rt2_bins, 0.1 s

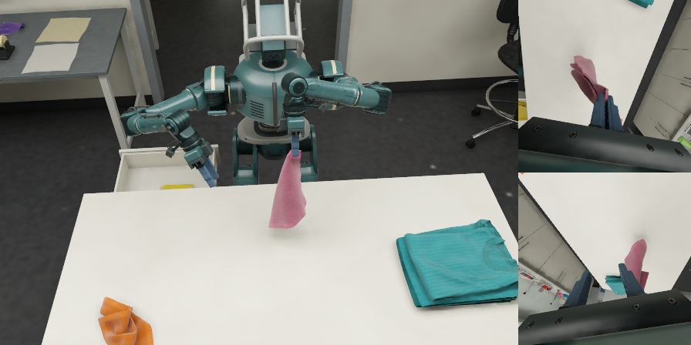R 492 -210 1146, 38 43 -82, -92 9 -37, 50. L 465 47 1221, 33 0 -94, 94 1 33, 3. Base. Camera 1593 -52 2281, -70 -1 -71, 3 100 -4

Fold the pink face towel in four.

0 127 130 127 125 124 131 140 129 128 128 128 128 130 254 128 128 128
